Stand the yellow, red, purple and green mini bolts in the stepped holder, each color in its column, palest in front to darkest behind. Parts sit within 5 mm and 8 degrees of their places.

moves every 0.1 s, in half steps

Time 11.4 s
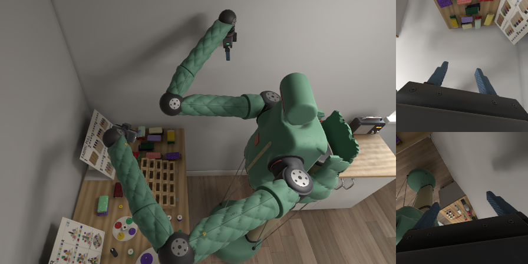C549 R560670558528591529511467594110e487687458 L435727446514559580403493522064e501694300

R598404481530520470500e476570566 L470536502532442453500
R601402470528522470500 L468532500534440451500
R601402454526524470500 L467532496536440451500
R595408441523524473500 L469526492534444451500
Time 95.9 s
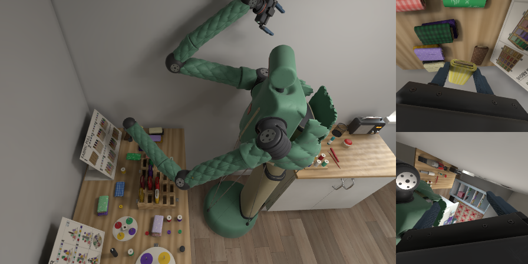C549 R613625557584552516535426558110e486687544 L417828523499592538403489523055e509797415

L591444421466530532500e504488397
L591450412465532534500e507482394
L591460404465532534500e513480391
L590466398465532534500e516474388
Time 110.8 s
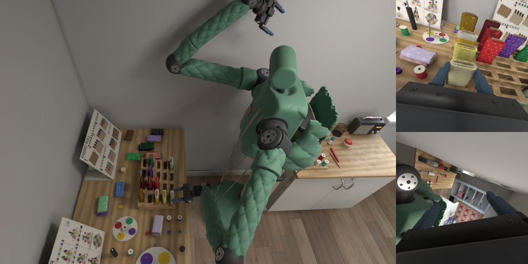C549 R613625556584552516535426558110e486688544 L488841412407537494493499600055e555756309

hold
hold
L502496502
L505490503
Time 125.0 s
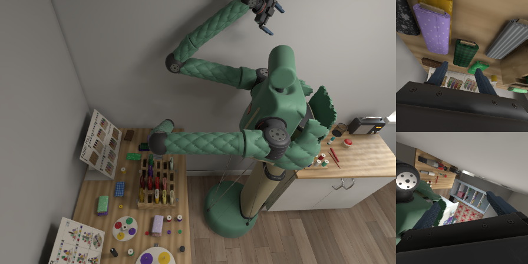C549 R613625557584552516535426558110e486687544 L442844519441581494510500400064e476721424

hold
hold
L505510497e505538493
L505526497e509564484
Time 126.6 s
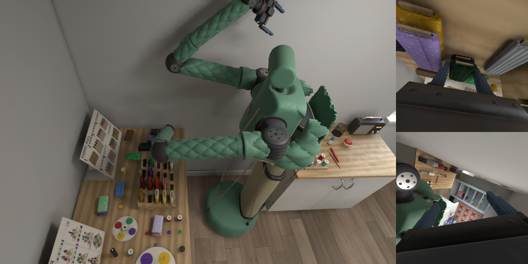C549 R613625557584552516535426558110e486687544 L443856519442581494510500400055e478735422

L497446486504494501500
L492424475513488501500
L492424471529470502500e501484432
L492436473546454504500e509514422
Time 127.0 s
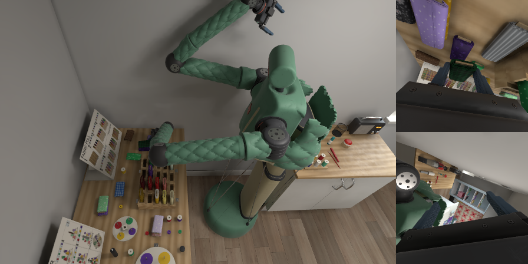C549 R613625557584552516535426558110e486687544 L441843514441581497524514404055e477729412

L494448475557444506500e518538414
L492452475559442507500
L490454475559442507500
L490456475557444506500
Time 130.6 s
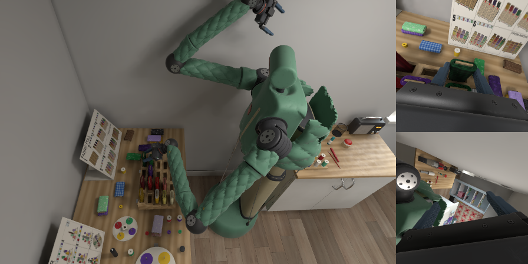C549 R613625556584552516535426558110e486688544 L438826472420559495493500600055e525789357

L500524500
L502512502
L502506502498498500515
L502502502
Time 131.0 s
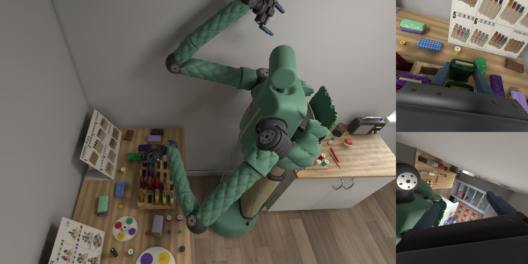C549 R613625556584552516535426558110e486688544 L438829472419559494493500600055e526791357

hold
hold
hold
L504490501
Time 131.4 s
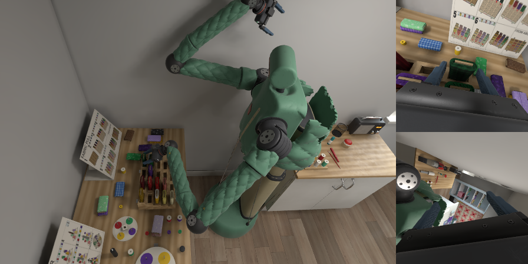C549 R613625556584552516535426558110e486688544 L438830472419559494492500600070e527791357

L504478501e490490500
L501452504e482482500
L491432506500500498500e473476506
L463442518501502485500e458472524
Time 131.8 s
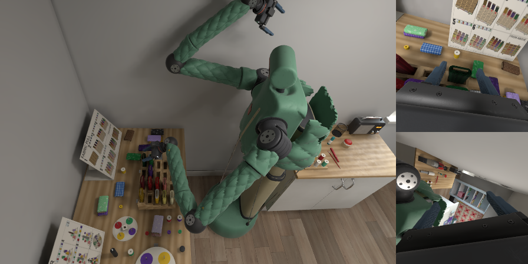C549 R613625556584552516535426558110e486688544 L437820472420560494493500600070e524788357

L435464529501502469500e441470548
L419490542501502449500e426470574
L423508550502504434506e421470595
L429520559502504426500e421472614
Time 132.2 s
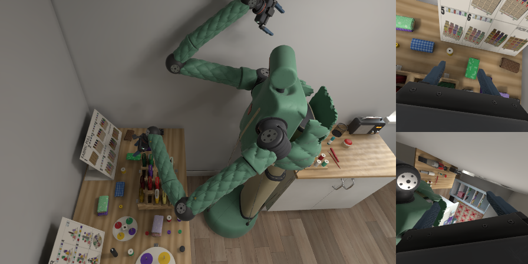C549 R612625557584552516535426558110e486688544 L421820481448586496495502600076e511782370

L441530558502504426500e428476627
L454540553503504432500e439482630
L461546547504502436500
L473552537503502440500
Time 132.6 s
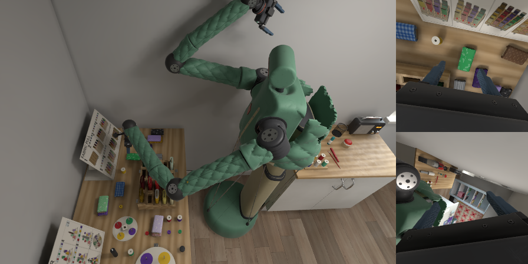C549 R613625557584552516535426558110e486687544 L410829491494600498498502600076e499778394

L480556529502504444500
L486556521501504451500
L491558516502502454500
L494556510500500465500
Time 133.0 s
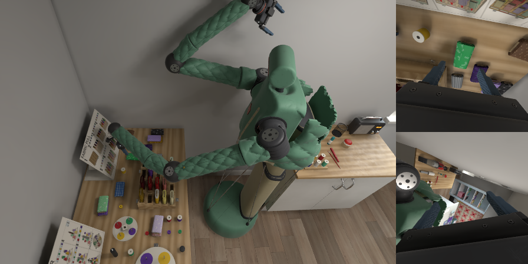C549 R613625557584552516535426558110e486687544 L407842496530595499501500600076e493775418

L497554505501500475500
L500540502499502488500
L502522500
L503508497
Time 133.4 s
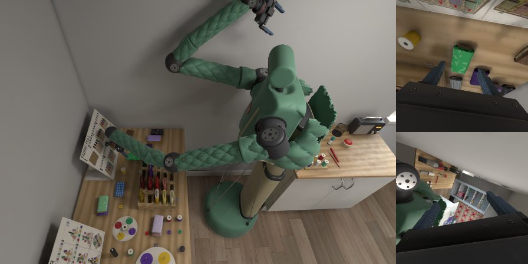C549 R613625557584552516535426558110e486687544 L406850496538592499502501600076e492773431

hold
hold
hold
L504510499
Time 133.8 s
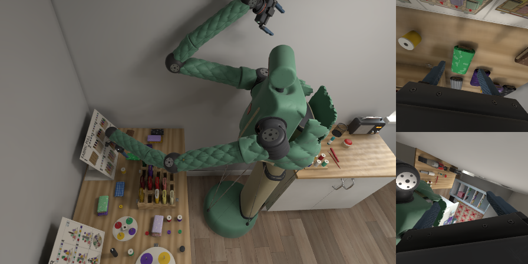C549 R613625557584552516535426558110e486687544 L406850496538593499502501600076e492773431

L505526497502498500500
L507538496
L505542497
L506538499
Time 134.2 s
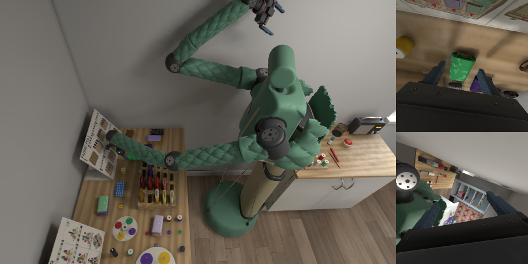C549 R613625557584552516535426558110e486687544 L407858496538592500501500600076e493774434

L507534496
L508520498
L506508499500500502460
L504500499500500502460
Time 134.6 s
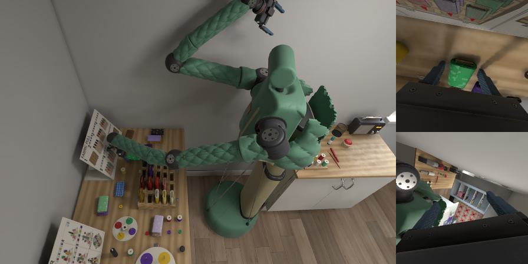C549 R613625557584552516535426558110e486687544 L407863496538593500501500600074e494775437

L505496497500500500460
L506494499500500500460
L505494497500500500490
L505496497500500500490
L506494499500500500490
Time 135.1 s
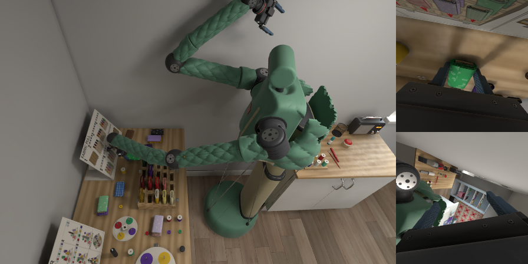C549 R613625557584552516535426558110e486687544 L407863496538593500501500600055e494775438

L506488499
L508476498
L514452499e492486490
L521430502500500502500
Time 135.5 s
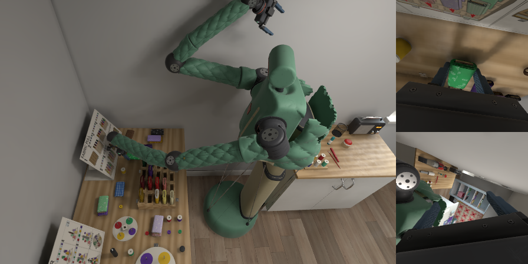C549 R613625557584552516535426558110e486687544 L408859496537593499501500600055e494775433

L529416500502500508500
L535416502501498516500
L537426502500498527500
L538432506498498535500
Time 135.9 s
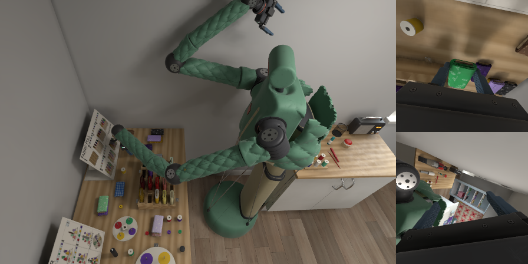C549 R613625557584552516535426558110e486687544 L414843496526597500500500600055e496779414

L542440505499498541500
L546438506498498548500
L557438506500498553500
L565434506498498558500e523506427
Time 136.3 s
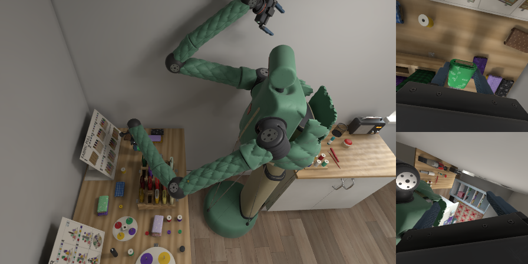C549 R613625557584552516535426558110e486687544 L423831498492600499498501600055e501783395

L577438504497498560500
L584440502496496564500
L593448496497496568500
L595454487497498570500
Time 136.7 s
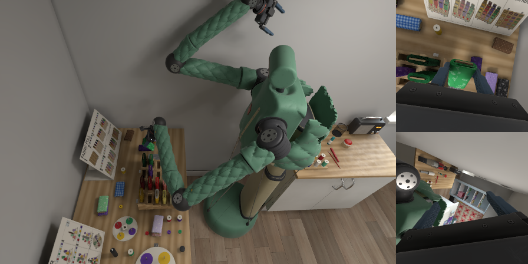C549 R613625557584552516535426558110e486687544 L439819497449586496495502600055e508785381

L601468474497498570500e541520444
L592480461496496566500e541516444
L577500440497496562500e549516436
L557516424498498554500e555512426
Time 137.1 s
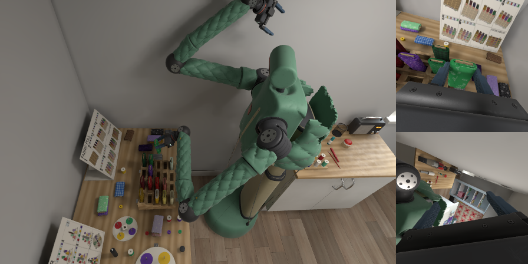C549 R613625557584552516535426558110e486688544 L458815489415553494493500600055e517788368

L529534416498498535500e551502425
L507540421498498519500e543492433
L497534447e526492459
L497522476498500502500
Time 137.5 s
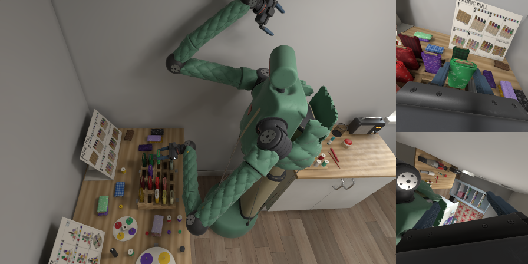C549 R613625556584552516535426558110e486688544 L461822474408538493492499600055e526788354

L499510496
hold
hold
hold
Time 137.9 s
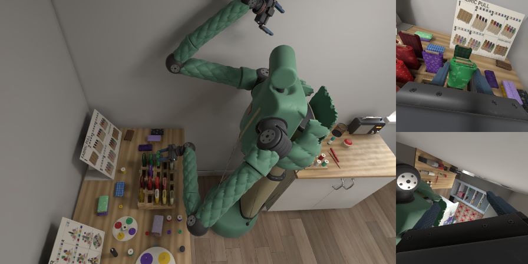C549 R613625557584552516535426558110e486688544 L460824473408537493492500600055e527788354

hold
hold
hold
L503496503
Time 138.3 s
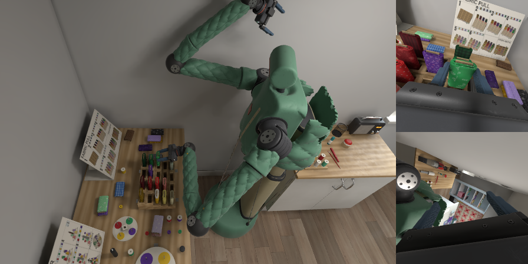C549 R613625556584552516535426558110e486688544 L461824473408537493492500600055e527788354

hold
hold
hold
hold
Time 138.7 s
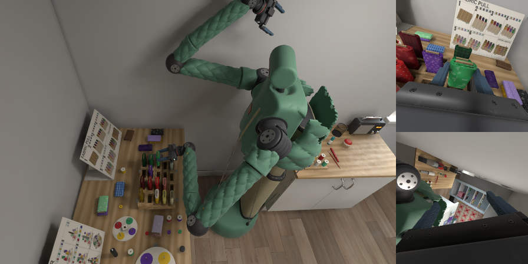C549 R613625556584552516535426558110e486688544 L461823473408537493492500600055e527788354

L502508502
L502518502
L500528502
L500532502e499506506
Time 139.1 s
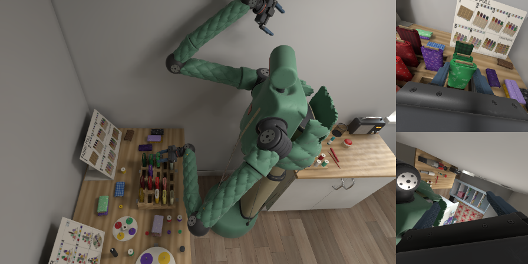C549 R613625556584552516535426558110e486688544 L460828473408537493492500600055e528790354

L502534502
L502532502
L502524502
L502516502
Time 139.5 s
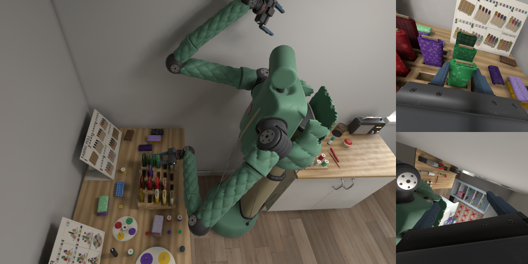C549 R613625556584552516535426558110e486688544 L460834473408537493492500600055e529792355

L502508502
L502504502500502500515
hold
hold
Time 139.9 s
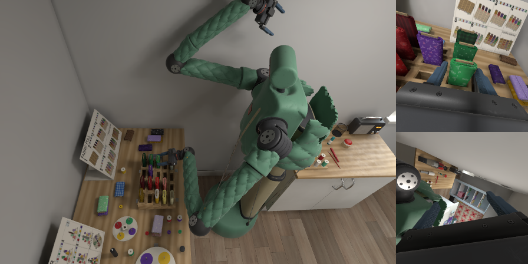C549 R613625556584552516535426558110e486688544 L461836473407537494493500600070e529792355

hold
hold
L505488503
L507474503
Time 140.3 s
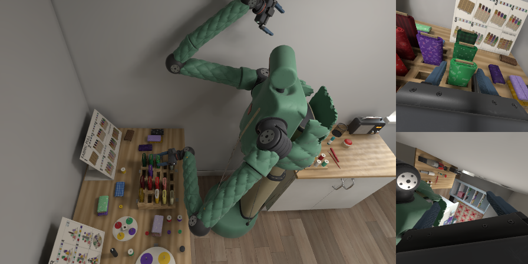C549 R613625556584552516535426558110e486688544 L461835474408538494493500600070e529792355

L504440501e483480498
L498410498498500498500e474466492
L473396490492506492500e463444482
L449404481484512481500e457424471
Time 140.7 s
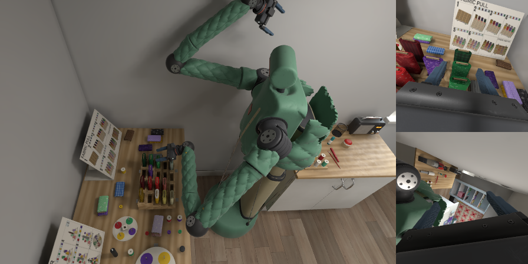C549 R613625556584552516535426558110e486688544 L457818472409541495496504600070e525785352

L423426468473522469500e451402462
L413452460466530456500e451390462
L409476450461532451500e454390467
L404484443460534447506e454392479
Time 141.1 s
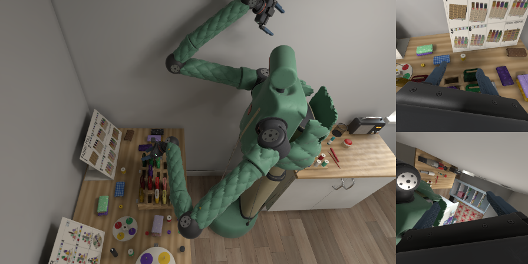C549 R613625556584552516535426558110e486688544 L439810463424565498520526594070e516764344

L409502442460534447500e456408493
L408506436458536448500e453416508
L414516435458536448500
L413520431460536447500
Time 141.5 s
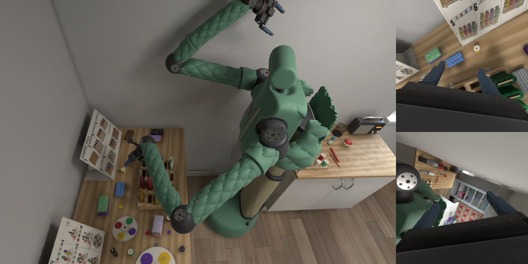C549 R613625556584552516535426558110e486688544 L419812449452587491554538575076e507746344

L419528430460534447500
L420532425458536448500
L426536426458536448500
L428542424458536448500
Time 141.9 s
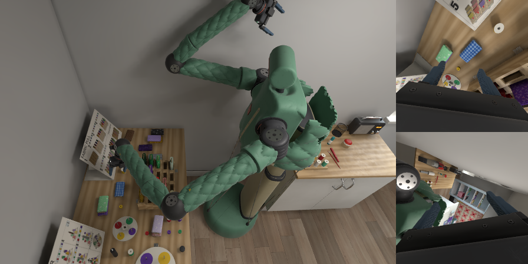C549 R613625556584552516535426558110e486687544 L402820434482594473583530547076e497739355

L435546426459534452500
L438550426459532454500e445508623
L446554430462530457500e449518632
L449556436467528462500
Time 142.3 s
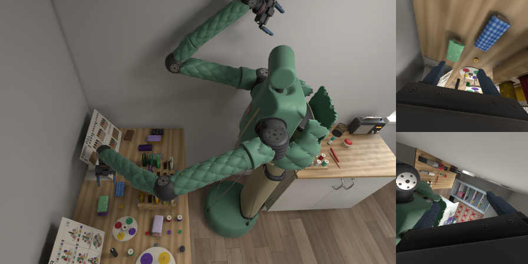C549 R613625556584552516535426558110e486687544 L389831419503587450597509521076e487738375

L458564442476520473500
L468564450484512485500
L482550467
L497532486496504499500
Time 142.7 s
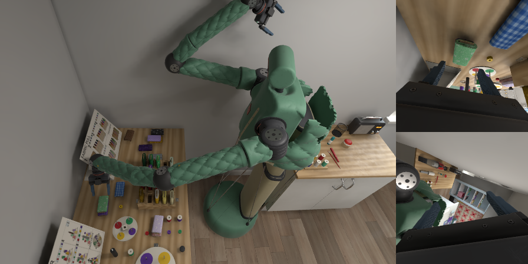C549 R613625556584552516535426558110e486687544 L382843410509581442599500514076e484746391

L503514497
hold
hold
hold
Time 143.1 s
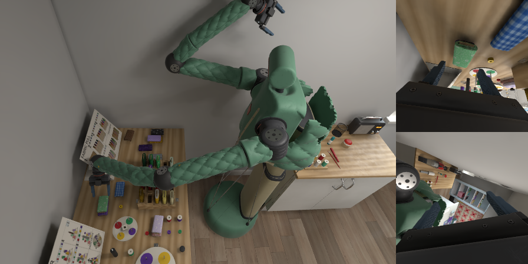C549 R613625556584552516535426558110e486687544 L382844409508581442599500513076e484747393

L503510503500500502500
L504526501
L506540501
L506544501
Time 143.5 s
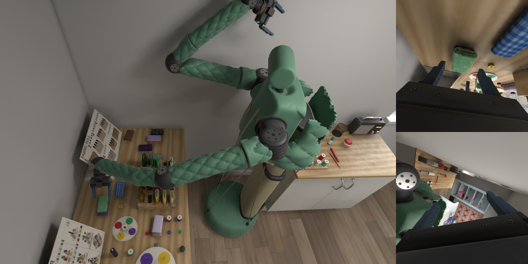C549 R613625556584552516535426558110e486687544 L382851409508581442599500513076e485750395

L505540503
L505532503
L504518501
L505506503500502502460
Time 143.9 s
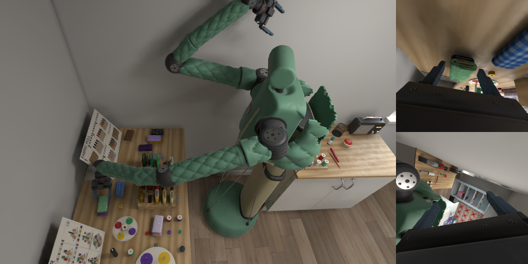C549 R613625556584552516535426558110e486687544 L382857410507581442599500513076e486755400

L504500501500500500460
L504496499500500500460
L505496503500500500490
L506494501500500500490
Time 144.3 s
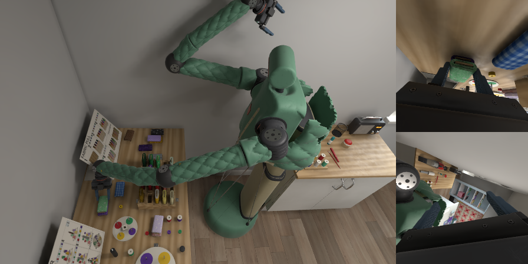C549 R613625556584552516535426558110e486687544 L382858409507581442599500513055e486756400

L505488503500500500490
L505474503e495496532
L509442512e489474506
L513410524500498502500
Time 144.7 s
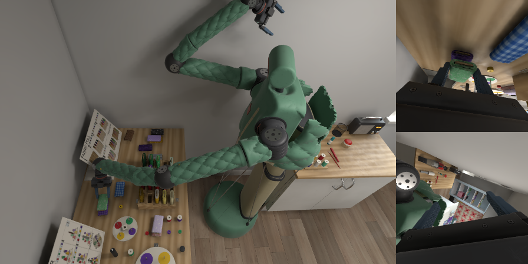C549 R612625556584552516535426558110e486687544 L383851411507581442599501512055e485751396

L525394538506492509500
L536394550514486515500
L547398555522476526500
L554406560528470533500e520468422
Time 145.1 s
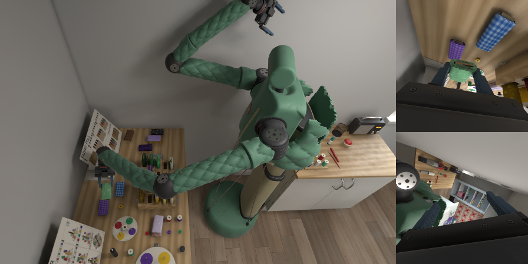C549 R613625556584552516535426558110e486687544 L391830421501588452596513525055e487741379

L561410562531466536500e529476418
L568416565532466536500e531486426
L576422567533464538500e537498426
L581422570536462541500e538498430
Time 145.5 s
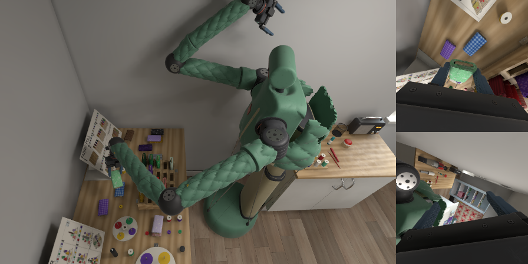C549 R613625556584552516535426558110e486687544 L404814433485595471581528551055e494735359

L587428571536462541500
L591432570536462541500
L597438569534462542500
L599446566533464540500
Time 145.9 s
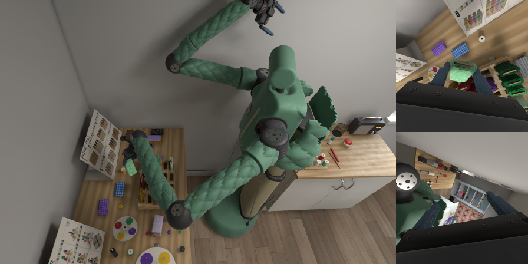C549 R613625556584552516535426558110e486687544 L423801447463592487554533577055e503736345

L601452566533464540500
L603458565536464541500
L606466565534464544500e521550495
L610474564534464542500e514558509
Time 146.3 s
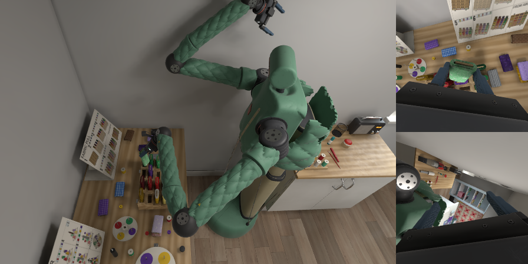C549 R613625556584552516535426558110e486688544 L444793459439580496524523594055e510745340

L612488561534464542500e510570525
L611504559533464540500e509586539
L602526555528470535500e510594547
L593546549523476528500e513594550
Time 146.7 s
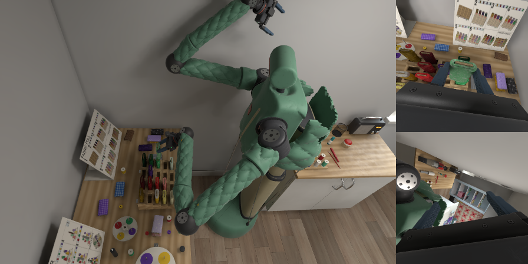C549 R613625556584552516535426558110e486688544 L465796470422562496498504600055e512760347

L567568536512484518500e515578542
L542576523e516556527
L520562514e513534513
L507534505500500500500e507516503
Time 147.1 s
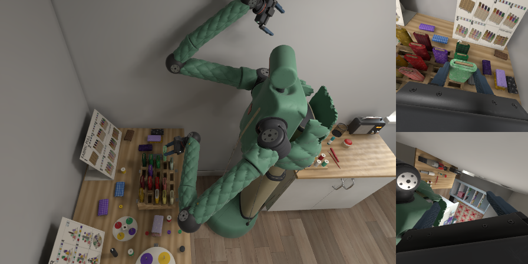C549 R613625556584552516535426558110e486688544 L472809475419558494492500600055e515773353

L502510502
hold
hold
hold
hold
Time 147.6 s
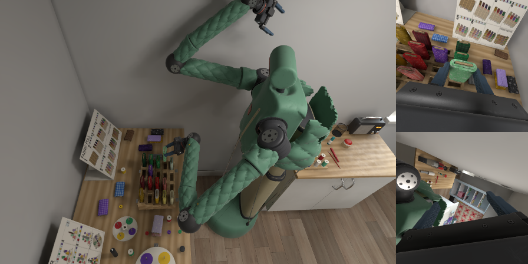C549 R613625556584552516535426558110e486688544 L473810474419558494492500600055e515774353

L500514502
L500534502
L502558502e511518502
L502574502e513520503
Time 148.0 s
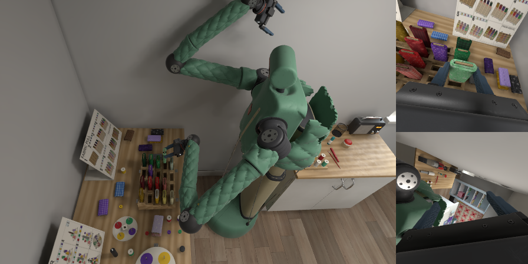C549 R613625556584552516535426558110e486688544 L472817474419558494492500600055e517777353

L502576502e513522505
L503570503e513524505
L505558503500502498500e511520506
L503544503e510516506
